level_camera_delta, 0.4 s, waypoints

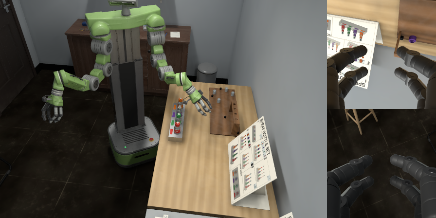R -631 1053 1134, -28 82 -50, -88 -1 48, 25, tips 18 -20 147, 18 20 147, -18 21 147, -18 -21 146. L 290 1061 1243, 66 66 -36, 26 25 93, 42, tips 18 29 147, 18 -29 147, -18 -29 147, -18 29 147. Base. Camera 1254, 1 65 76, 100 -2 0

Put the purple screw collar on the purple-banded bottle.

R500500500500500500501t500500500i500500500m500500500r500500500 L525515515438454535501t500499500i500500500m500500500r500501500 B500500499
